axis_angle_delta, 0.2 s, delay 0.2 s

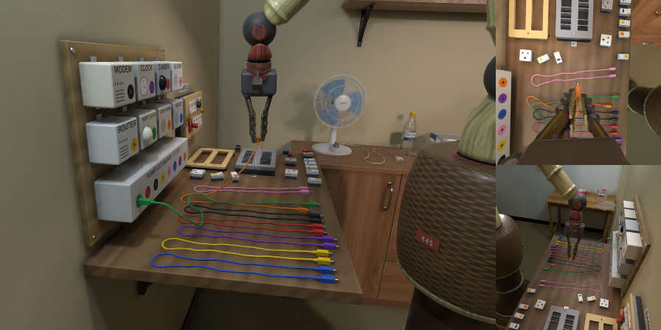R 473 -381 201, -12 -16 -98, -91 41 4, 11. Base. Camera 859 451 405, -38 -87 -31, -92 38 4

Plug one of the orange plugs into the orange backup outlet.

position: 2.9 -2.7 -0.9; rotation: 0.00 -0.03 1.00 40.2; gripper: 0.0
base: 0.0 0.0 0.0
